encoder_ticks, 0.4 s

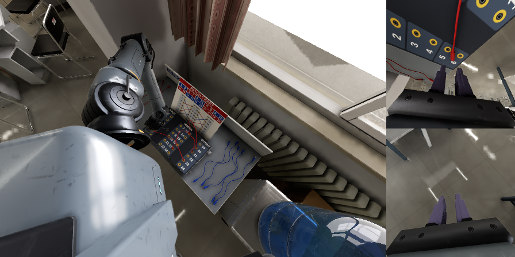R joints -2 3 -116 73 -35 -47 145, -278 33 820, -51 5 -86, -2 100 7, 24. L joints 40 76 -124 117 -44 -45 -94, -21 452 912, -34 30 -89, -65 -76 0, 24. Torso joints 639. Base. Head 74 69. Camera 175 54 1746, 10 35 -93, 96 -27 0
2027,2086,726,2873,1647,1508,3696,24,2505,2914,636,3382,1551,1531,980,24,639,0,0,2048,2891,2830

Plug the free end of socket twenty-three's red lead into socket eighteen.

2027,2086,726,2874,1647,1508,3696,24,2499,2797,669,3292,1374,1612,1163,24,639,0,0,2048,2891,2830
